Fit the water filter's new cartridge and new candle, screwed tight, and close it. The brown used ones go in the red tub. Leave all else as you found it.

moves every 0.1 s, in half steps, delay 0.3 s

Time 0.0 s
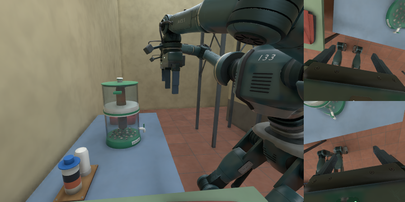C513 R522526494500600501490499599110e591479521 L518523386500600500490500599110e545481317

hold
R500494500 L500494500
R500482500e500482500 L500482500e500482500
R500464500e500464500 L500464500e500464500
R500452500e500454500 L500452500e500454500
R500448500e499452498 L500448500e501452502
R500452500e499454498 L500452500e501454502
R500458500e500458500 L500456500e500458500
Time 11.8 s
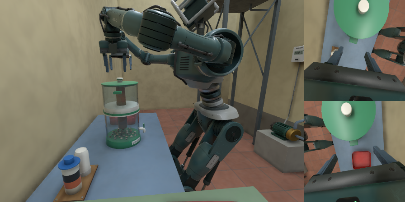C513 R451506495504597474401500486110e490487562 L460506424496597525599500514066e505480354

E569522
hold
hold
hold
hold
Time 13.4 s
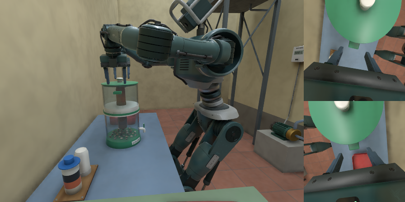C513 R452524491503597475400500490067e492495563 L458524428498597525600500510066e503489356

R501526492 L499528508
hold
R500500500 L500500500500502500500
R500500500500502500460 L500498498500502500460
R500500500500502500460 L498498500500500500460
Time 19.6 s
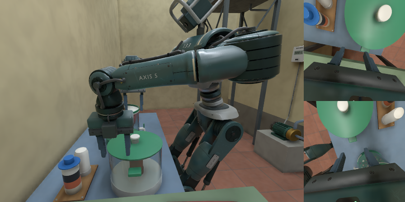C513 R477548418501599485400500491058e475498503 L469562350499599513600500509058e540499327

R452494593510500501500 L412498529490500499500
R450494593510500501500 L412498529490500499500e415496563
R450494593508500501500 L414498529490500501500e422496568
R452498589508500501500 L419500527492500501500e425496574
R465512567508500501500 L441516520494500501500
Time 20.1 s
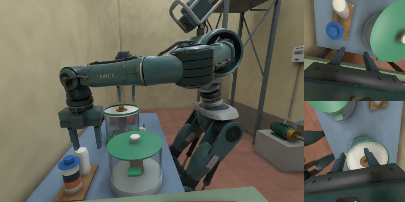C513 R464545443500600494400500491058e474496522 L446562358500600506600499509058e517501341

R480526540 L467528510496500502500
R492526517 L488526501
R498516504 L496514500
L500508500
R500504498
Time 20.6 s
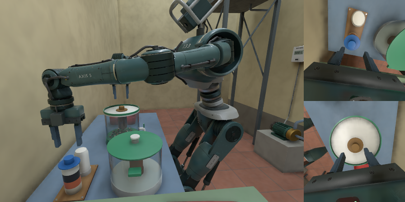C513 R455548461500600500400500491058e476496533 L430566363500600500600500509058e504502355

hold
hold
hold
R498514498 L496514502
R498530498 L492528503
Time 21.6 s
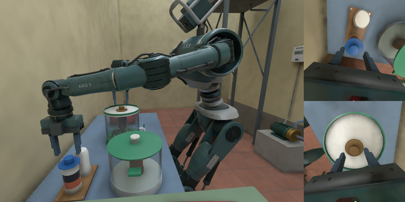C513 R455557460500600500400500491058e476501532 L429574363500600500600500509058e503507359

R500504500500500500500e500500500 L500506500
R500500500
R500500500500500500460 L500500498500500500460
R500500500500500500460 L500500500500500500460
R500500500500500500460 L500500500500500500460
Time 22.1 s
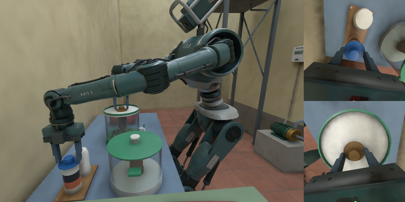C513 R455562460500600500400500491058e477502532 L429579363500600500600500509058e502509360

R500500500500500500460 L500500500500500500460
R500500500500500500463 L500500500500500500465
hold
R500496500 L500496500
R500478500 L500480500
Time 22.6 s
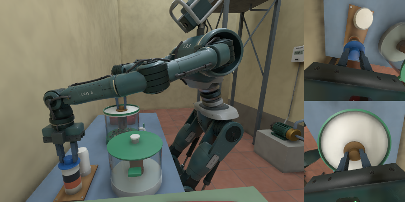C513 R455562460500600500400500491031e477502532 L429579363500600500600500509031e502509360

R500450500 L498456500
R500418500 L498424500
R500396500 L500402500
R500388500 L500392500e500444482
R500388502 L500392502
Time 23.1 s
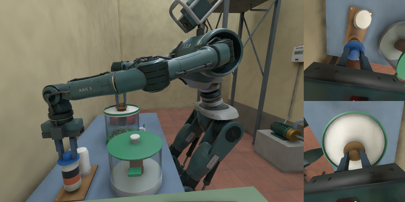C513 R455552460500600500400500491031e476498532 L428570363500600500600500509031e503505358

R498400520 L501394506
R495420544 L504398517
R492454576e520474559 L508406537
R491484600 L516420560
R490500612 L521444581
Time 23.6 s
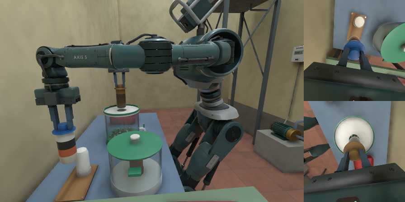C513 R454526464500600500400500491031e477486535 L429543365500600500600500509031e503492355

R490502610 L526466591e493484507
R490502610 L527480600e491488513
R490502610 L527486602e490492517
R488502611 L529490602e485494523
R488500611 L529488600
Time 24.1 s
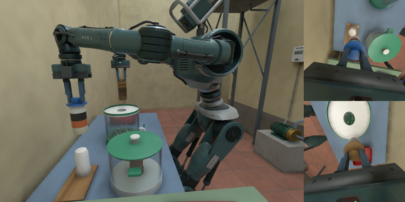C513 R452524492500600500400500491031e487486557 L435529386500600500600500509031e502487356

R490500610 L527486600
R490502610 L527486602
R488504609 L527486600
R488508609 L529486600
R491524604 L529486600
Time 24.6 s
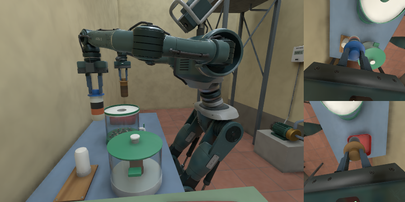C513 R449525522500600500400500491031e501488573 L442527413500600500600500509031e498486364

R492544596e543506529 L527488602e479486560
R494570576e536508522 L527488602
R494586554 L529488600
R497600528 L528488598
R499602510 L524496591
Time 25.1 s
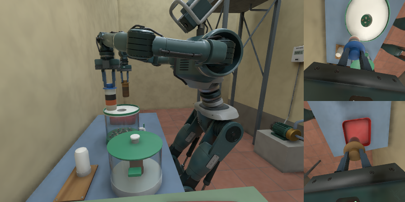C513 R446535548500600500400500491031e513490581 L450524440500600500600500509031e492483379

R502590502 L519514566
R502568500 L512532536
R500538498 L505528511
R500514498 L502514502
R500504498 L500504500
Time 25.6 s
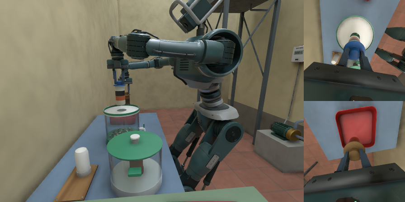C513 R446561552500600500400500491031e514496582 L455527459500600500600500509031e489484394

L500502500
hold
hold
hold
hold
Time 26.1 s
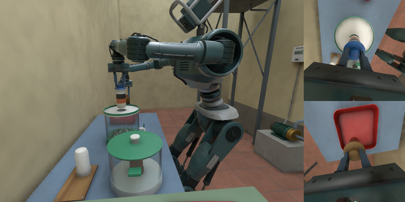C513 R446562552500600500400500491031e514497581 L455529460500600500600500509031e489486394

hold
L502496498
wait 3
R502514500 L500516500
R502532500 L500534500
R500554500 L502548500e498520498
R500566500 L502554500e499522494
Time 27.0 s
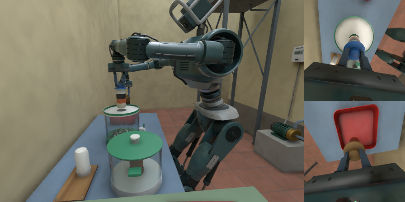C513 R446562552500600500400500491031e514497581 L456529460500600500600500509031e489486394

R502562500e496514496 L502574500e500536496
R502546500 L502590500e502546496
R498528500 L500586500
R500522500 L500574500
R500510500 L502552500
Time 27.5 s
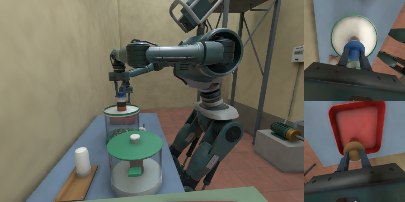C513 R446577552500600500400500491031e512501580 L456545460500600500600500509031e489495393

R502506500 L502534500
L502516500
L502504500
hold
hold
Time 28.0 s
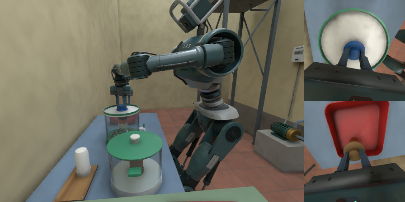C513 R446581552500600500400500491031e511501579 L456561460500600500600500509031e490502393

R502508502500500500525 L502502500500500500525
hold
hold
hold
hold
hold
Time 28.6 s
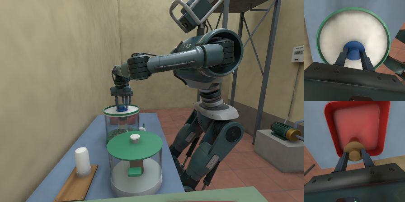C513 R446581552500600500400500490050e511502579 L456561460500600500600500509050e490502393

R500490500 L498488500
R500468500 L498466500
R500436500 L503442488500500500510
R500410500 L509426469502500500500
R501396492 L516440441504500500500e510470429
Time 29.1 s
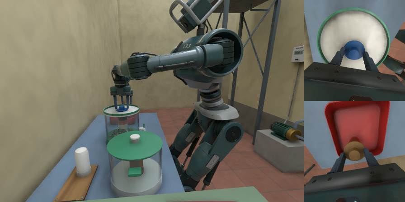C513 R446579552500600500400500490056e512501580 L456558460500600500600500509056e490501393

R504394482 L522476414506500499500e521486404
R508404463498500500510 L527504398506500499500
R517422435496500500500 L530514393506500499500
R524450414496500498500 L530514395506500501500
R527474398494500497500 L530516395506500501500
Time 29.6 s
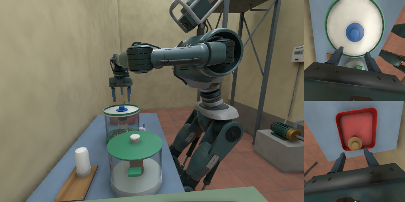C513 R447553548500600500400500491056e514495582 L460548442500600504600500509066e494496373

R526492394494500499500 L528514394506500499500
R528500394494500499500e461500474 L528512394506500499500
R528500392e457498469 L530512395506500501500e579498418
R528500392494500499500 L529514397506500501500e582496429
R528500392494500499500 L530514395506500499500e588496435
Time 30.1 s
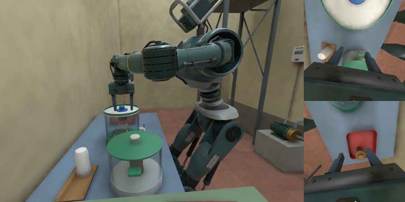C513 R454546522500600495400500491066e507494577 L468551414499599510600500509066e511499347

R530500393494500497500 L530514395506500499500
R528500392494500499500 L530512393504500500500
R528500392494500499500 L530512395504500500500
R528500392494500499500 L528512394506500501500
R528500390494500499500 L528514392506500501500
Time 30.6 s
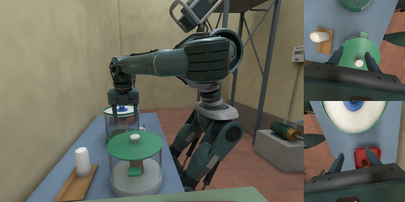C513 R461546493501600491400500491066e494496565 L476555386499599516600500509066e534498330

R528500392494500499500e454506423 L530514395506500501500
R528500394494500499500e458498421 L529514397506500499500
R528500394494500499500 L527520400506500499500
R528500392494500499500 L526532410506500501500
R528500392494500499500 L518544442506500501500
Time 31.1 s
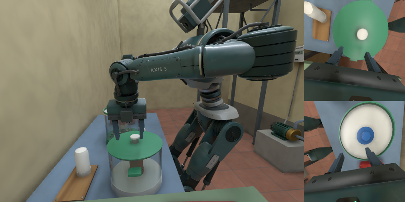C513 R468546464501599486400500491066e481497546 L483558358498598521600500509066e555496323

R526500394494498499500 L508552481
R526502394494500499500 L501546506
R528502392494500499500 L499528508500500500500
R527516398494500501500 L500510504
R522540408494500501500e506520424 L500504502
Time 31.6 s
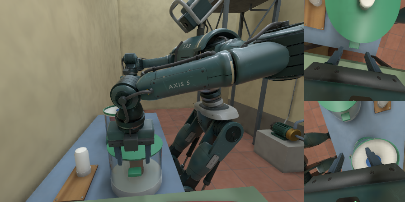C513 R475546435502598481400500491066e474499520 L487569346498597526600500509066e560497323

R516568425492500499500e511532441
R508590449492500499500
R503590470
R502574482496500500500
R501550488
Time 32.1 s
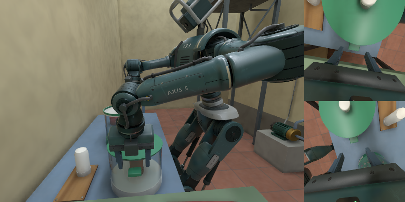C513 R481559413503597476400500491066e476506502 L487571346498597526600500509066e560497323

R499528494
R498512498
hold
hold
R500500500
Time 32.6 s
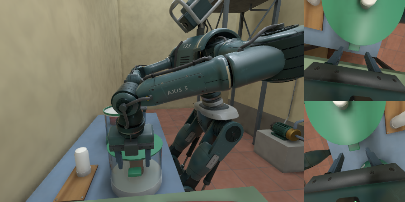C513 R481571410503597474400500491066e478513499 L487571346498597526600500509066e560497323

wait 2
R500512496 L500512502
R501526492 L499524506
R503536490 L499536510
R503540488 L499540510
R501538488 L501538510
R501532490 L501530508
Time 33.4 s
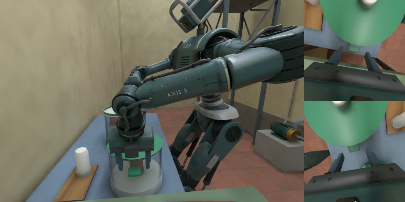C513 R481575409503597474400500491066e479515498 L487574347498597526600500509066e558498323

R501518494 L500516504
hold
L500500500
R500500500500500500460 L500500500500500500460
R500500500500500500460 L500500500500500500460
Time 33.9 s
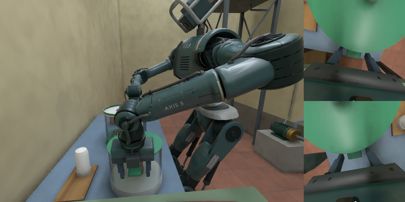C513 R481582407503597474400500491066e481519495 L487582349498597526600500509066e556500323

R500500500500500500460 L500500500500500500460
R500500500500500500460 L500500500500500500460
R500500500500500500460 L500500500500500500460
R500500500500500500490 L500500500500500500460
R500496500500500500490 L500496500
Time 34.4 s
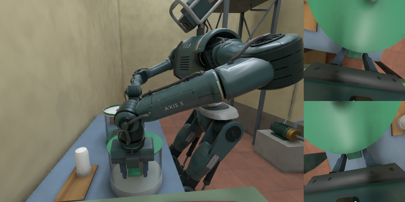C513 R481582407503597474400500491041e481519495 L487582349498597526600500509042e556500323

R500476500500500500490 L500476500
R500450500 L500450500
R500416502e483456504 L498416500
R500394502e481444506 L500394500
R498384500e484440502 L498384498
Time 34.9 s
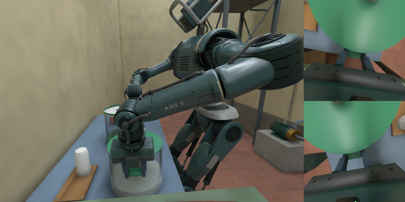C513 R481579406503597474400501490040e480517495 L487579349498597526600500509040e558499323

R500386502e486440500 L498384498
R500386502 L498386498
R500388504 L498386500
R497388512e496472500 L495388510e492480501
R491394527e492444519 L489392523
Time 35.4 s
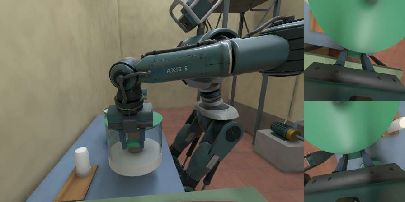C513 R481552407503597474400500491040e476501496 L487551349498597526600500509040e562494322

R482412552 L480410550
R473434578 L472434575
R465462597 L465460595
R462482605 L463482603e428492518
R462494607 L460494604e423494522
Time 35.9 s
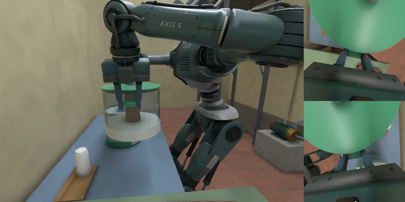C513 R479526414503597474400500491040e474490504 L484525357498597526600500508040e553490323

R462498607 L460498604e421496528
R462498608 L460500606e416498535
R464498609 L462500607e417498541
R464498609 L462500607e418496547
R462498607 L462500607e420494554
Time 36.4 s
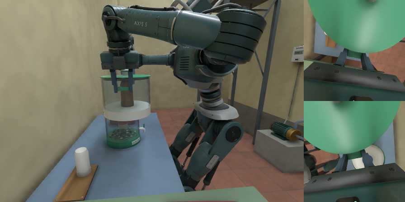C513 R469522442503596474400500491040e475491530 L475521384498597525600499509040e532489330

R462498607 L460498606e421494562
R462498608 L460500608e424492568
R462500607 L462502607e430496573
R463504601 L463506601e438496574
R476524572 L474526572502500502500e458508554
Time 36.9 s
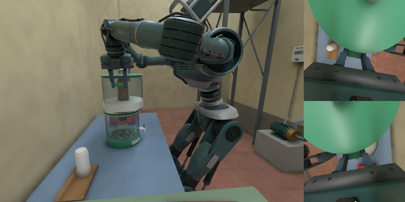C513 R459522470503596474400500491040e484494553 L465522412499597525600499509040e511487345

R488538539 L486542539e483518522
R496532514 L494536513
R500516502500500500500 L498518504
R500504500 L500504500
hold
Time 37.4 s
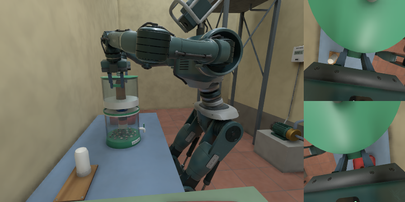C513 R452529489503597474400500491040e492497563 L458528431498597526600499509040e502489357

L500500500
hold
hold
hold
R500504498 L500504500
R500510498 L500510498
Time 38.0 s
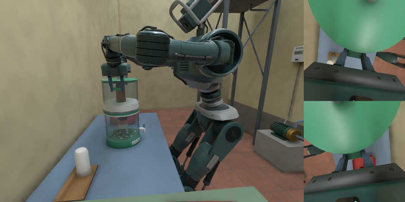C513 R452530489502597474400500491040e492497563 L458529431498597526600500509040e502490357

R502514498 L500514500
R502512500 L502512500
R502512500 L502512500
R500512498 L500512500
R500508498 L500508500
hold
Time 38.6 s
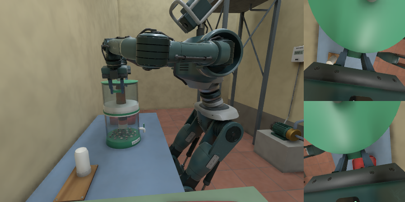C513 R452533489502597474400500490040e492499563 L458533431498597526600500509040e502492356

R502502500
hold
R502504500500500500522 L500504502500500500522
hold
hold
hold
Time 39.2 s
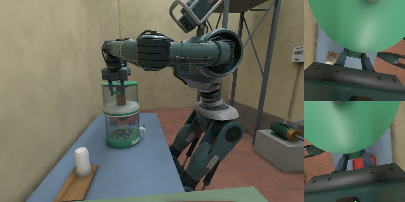C513 R452535489503597474400500491040e492499563 L458534431498597526600499509043e502492356

hold
hold
R500496500 L500496498
R499476506 L501478492498500502500
R498454514500502500514 L502456486494500501500
R495438524502506500500 L502430480490500499500
